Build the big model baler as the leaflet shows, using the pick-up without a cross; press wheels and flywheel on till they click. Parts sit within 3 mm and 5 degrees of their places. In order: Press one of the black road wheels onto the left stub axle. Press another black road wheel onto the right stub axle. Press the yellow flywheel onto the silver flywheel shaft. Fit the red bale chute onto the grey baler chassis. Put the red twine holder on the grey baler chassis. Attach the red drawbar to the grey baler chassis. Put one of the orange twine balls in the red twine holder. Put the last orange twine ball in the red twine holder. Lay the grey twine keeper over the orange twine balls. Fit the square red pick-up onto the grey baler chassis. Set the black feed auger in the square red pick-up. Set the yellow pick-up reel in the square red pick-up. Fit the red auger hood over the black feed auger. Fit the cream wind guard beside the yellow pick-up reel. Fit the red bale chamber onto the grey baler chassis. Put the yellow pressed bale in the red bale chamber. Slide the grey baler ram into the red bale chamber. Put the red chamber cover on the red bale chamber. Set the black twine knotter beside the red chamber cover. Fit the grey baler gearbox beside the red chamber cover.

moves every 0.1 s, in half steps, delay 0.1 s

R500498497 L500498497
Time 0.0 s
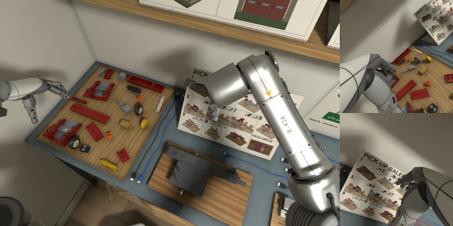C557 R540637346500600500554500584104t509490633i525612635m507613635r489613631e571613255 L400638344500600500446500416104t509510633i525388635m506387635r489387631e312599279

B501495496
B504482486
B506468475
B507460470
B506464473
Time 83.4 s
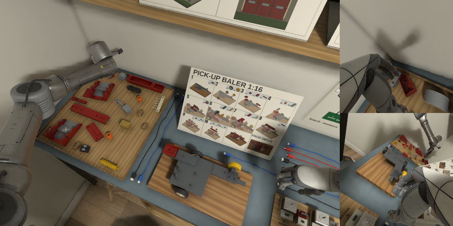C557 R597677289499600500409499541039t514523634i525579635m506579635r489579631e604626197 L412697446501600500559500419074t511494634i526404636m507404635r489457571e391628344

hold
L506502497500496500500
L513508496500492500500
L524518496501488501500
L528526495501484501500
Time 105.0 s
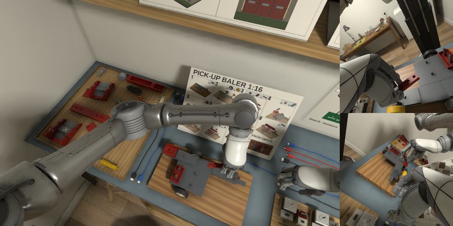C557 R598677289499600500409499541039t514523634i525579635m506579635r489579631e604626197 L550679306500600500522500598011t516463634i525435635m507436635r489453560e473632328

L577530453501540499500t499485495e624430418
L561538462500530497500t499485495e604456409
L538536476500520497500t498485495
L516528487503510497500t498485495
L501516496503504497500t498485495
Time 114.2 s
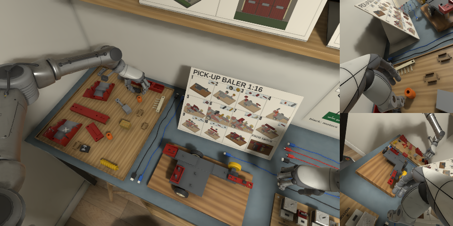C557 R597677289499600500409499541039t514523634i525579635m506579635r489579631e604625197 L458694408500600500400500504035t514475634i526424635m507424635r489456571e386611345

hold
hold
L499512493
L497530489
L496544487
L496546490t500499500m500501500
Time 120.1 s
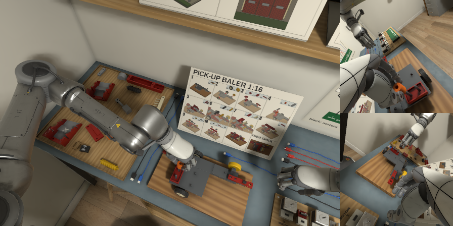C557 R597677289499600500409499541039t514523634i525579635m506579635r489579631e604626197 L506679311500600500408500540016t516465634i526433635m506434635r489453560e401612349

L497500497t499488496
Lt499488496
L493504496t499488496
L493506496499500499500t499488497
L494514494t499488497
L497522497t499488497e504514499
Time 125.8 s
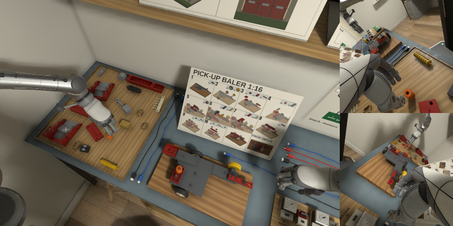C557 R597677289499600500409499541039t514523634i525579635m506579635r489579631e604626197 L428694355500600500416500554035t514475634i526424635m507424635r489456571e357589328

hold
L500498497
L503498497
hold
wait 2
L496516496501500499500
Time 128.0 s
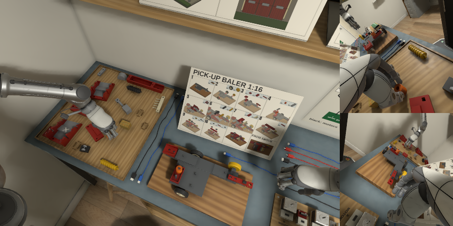C557 R597677289499600500409499541039t514523634i525579635m506579635r489579631e604626197 L427705354500600500415500553016t516466634i526434635m507433636r489456567e358595330

L521470482500504500500t500491498r500499497
L543458469501506499500t500491498r500499497e507482504
L564452457501508499500t500491497m500504498r500499497e515482510
L578450445500512500500t500491497r500499497
L587452440500514500500t500491497
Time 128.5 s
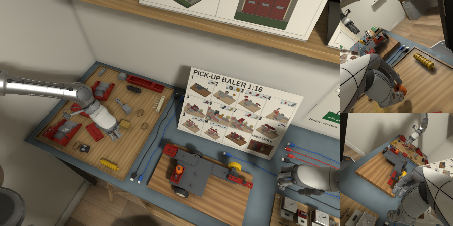C557 R597677289499600500409499541039t514523634i525579635m506579635r489579631e604626197 L437696347501600501418500557016t516466634i525434635m506433635r489455562e360590331

L588454438500512500500t500491498r500499499
L588456438500512500500t500491498
L590458437499512499500t500491498
L590460437499514499500t500491498e556508537
L590464437499514499500t500491498
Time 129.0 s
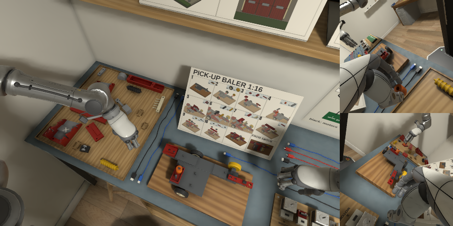C557 R597677289499600500409499541039t514523634i525579635m506579635r489579631e604626197 L460685331500600500425500566016t516466634i525434635m507433635r489454560e370592338

L592468437501514499500t500491498
L594472436501512499500t500491497
L594474436499512499500t500490497
L592476434499514499500t500489496i499506498m500505498e600518536
Re497510508 L591480436500514497500t500487496i499507498
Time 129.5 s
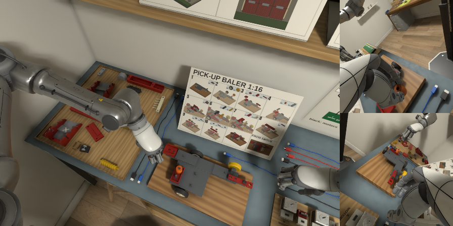C557 R597677289499600500409499541039t514523634i525579635m506579635r489579631e603625197 L484678315500600500434500575016t516466634i525434635m507433635r489454560e392597348

L581486443500512497500t500487496m500506498
L565494452499510499500t500487496
L544500468t499489497i499506498m500505498
L523508480500504497500t499492498i499505499m500504499
L506508492t499491497m500504498
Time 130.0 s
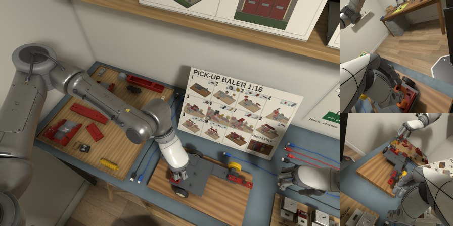C557 R598677289499600500409499541039t514523634i525579635m506579635r489579631e603627197 L502676303500600500441500581016t516466634i526434635m507433635r489454560e409601351

Lt499491498
Lt499491497
Lt499491498
Lt499491498
Lt499491498
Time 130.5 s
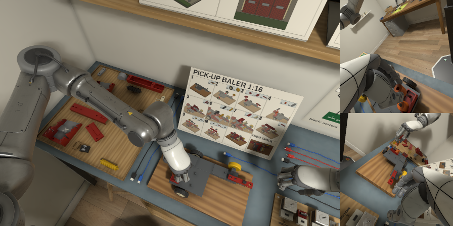C557 R597677289499600500409499541039t514523634i525579635m506579635r489579631e603627197 L502677303501600500441500581016t516466634i526434636m507433635r489454560e409602351

Lt499491497m500504499
L497498500t499491497
Lt499491497
Lt499491498
Lt499491498
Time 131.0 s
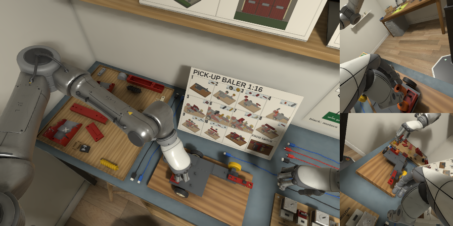C557 R597677289499600500409499541039t514523634i525579635m506579635r489579631e603627197 L502677303501600500441501581016t516466634i526434636m507433635r489454560e409602351

Lt499491498
L499500499499500501500t499491497
L497502500t499491497
L499506501496498501500t499491497
L499508501493498501500t499491498
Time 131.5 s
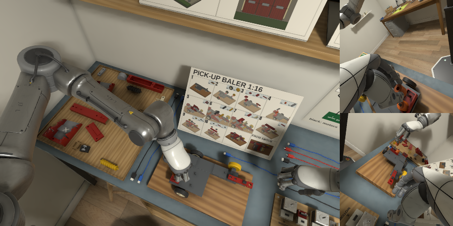C557 R598677289499600500409499541039t514523634i525579635m506579635r489579631e603627197 L502677303500600499441501581016t516466634i526434636m507433635r489454560e409602351

L499514499t499491498
L499522499t499491498
L499528499t499491497e511514500
L499530499t499491497
L499530499t499491497
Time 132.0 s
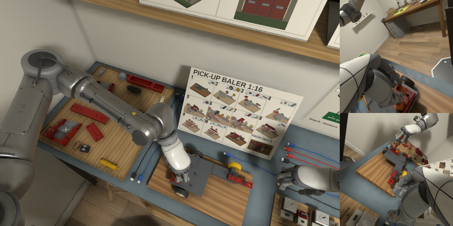C557 R597677289499600500409499541039t514523634i525579635m506579635r489579631e603627197 L502683304500600496441503580016t516466634i526434636m507433635r489454560e410606351

L497530497t499491498
L499522499500500500500t498491498
L497516497t498491498
L497508497t498491498
Lt498491498
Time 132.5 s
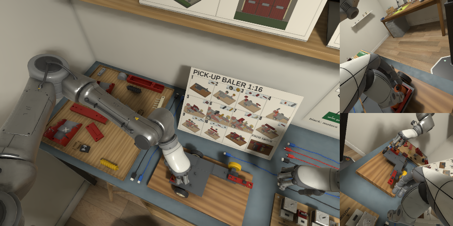C557 R597677289499600500409499541039t514523634i525579635m506579635r489579631e603627197 L502689304499600496441503580016t516466634i526434636m507433635r489454560e411609351

Lt499490497
Lt499489497i499506498m499505498
Lt499487496
Lt499494498i500503499m500503499
Lt500501500i500500501m501500500
L499498499i500499500m501499500
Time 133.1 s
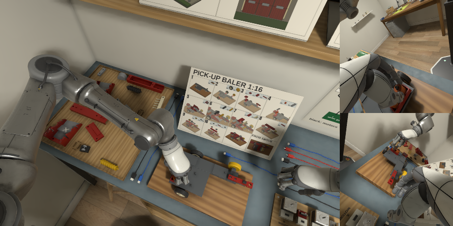C557 R597677289499600500409499541039t514523634i525579635m506579635r489579631e603627197 L502689304499600496441503580017t516467634i526434636m507433635r489454560e411609351

Lt500501500m500499500
Lt500501500i500499499m500499500
Lt500501500i500498500m500498500
Lt499505500i500495500m500495500
Lt499507500i500491500m500492500r500502505
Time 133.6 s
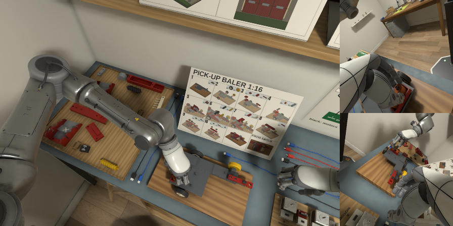C557 R597677289499600500409499541039t514523634i525579635m506579635r489579631e603627197 L502689304499600496441503580023t515470634i526431636m507430635r489454560e411609351

Lr500501506
Lt500502500i500496500r500501506
Lr500501506
hold
Lr500501503
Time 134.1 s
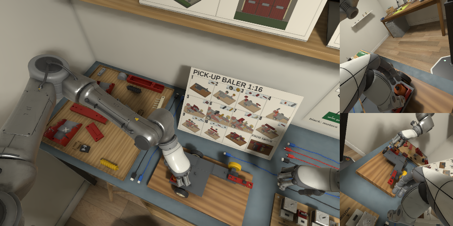C557 R598677289499600500409499541039t514523634i525579635m506579635r489579631e603627197 L502689304499600496441503580035t514474634i526424636m507423636r489456570e411609351

hold
Lr500500501
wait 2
L491482506500496500500
L484466515500488500500t500499500i500502500m499502500
L470456535500476500500t500497499i499503499m499502499
L459460552500464500500t500499500i500501500m500502500
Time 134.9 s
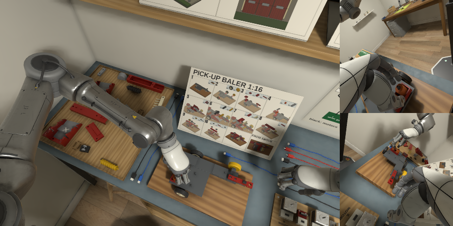C557 R598677289499600500409499541039t514523634i525579635m506579635r489579631e603627197 L500685306500600496436503577033t515474634i526425636m507424635r489456571e405605351

L446470570500454500500
L437480582500446500500e404460474
L433488589500442500500e403466467
L431492590501440501500e407474462
L431496590501440501500e420482461
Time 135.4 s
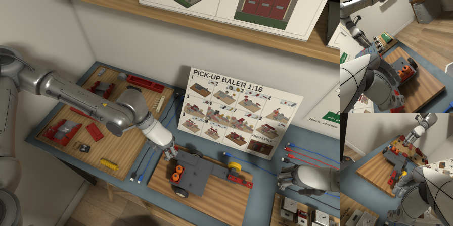C557 R597677289499600500409499541039t514523634i525579635m506579635r489579631e603627197 L486679326501600496409503541032t515473634i526425636m507426635r489456571e379596343

L433492589500440500500
L431496590500440500500
L431496590501440501500
L431496590501440501500
L433496589500440500500
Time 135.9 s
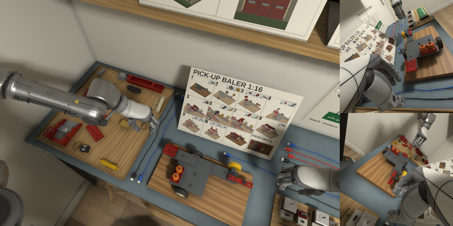C557 R597677289499600500409499541039t514523634i525579635m506579635r489579631e603626197 L469677350502600496401502488032t515473634i526425636m507426635r489456571e362591333

L433496589500438500500
L433494591501438501500
L433494591501438501500
L434496590501440501500
L433496589501440501500
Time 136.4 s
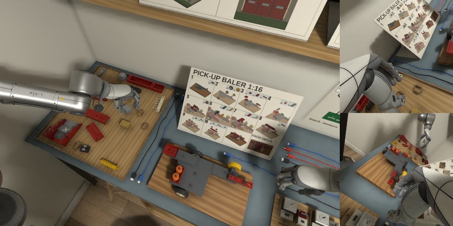C557 R597677289499600500409499541039t514523634i525579635m506579635r489579631e603626197 L451676374504600497421501438032t515473634i526425636m507426635r489456571e355590327

L433496589501440501500
L434496590503438500500
L434498590503438500500e511512511
L434498590501438501500
L434498590501440501500
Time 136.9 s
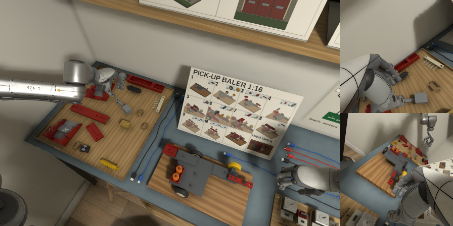C557 R597677289499600500409499541039t514523634i525579635m506579635r489579631e603627197 L434676398505600499465501406032t515473634i526425636m507426635r489456571e355591327

L436502589501440501500
L436502589500438500500
L436502589501438501500
L436504589501438501500
L436508589500440503500
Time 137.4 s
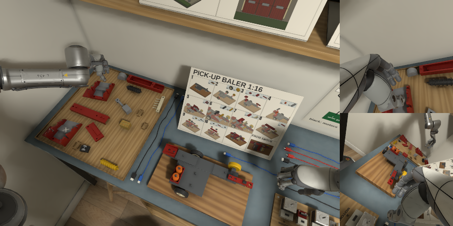C557 R597677289500600500409499541039t514523634i525579635m506579635r489579631e603627197 L417676422506600501518500402032t515473634i526425636m507426635r489456571e362599333

L436506589500440503500e568548543
L436508589501438501500e582548546
L438508586501440501500e599552549
L448512573501448501500e610554549
L460514556501458501500
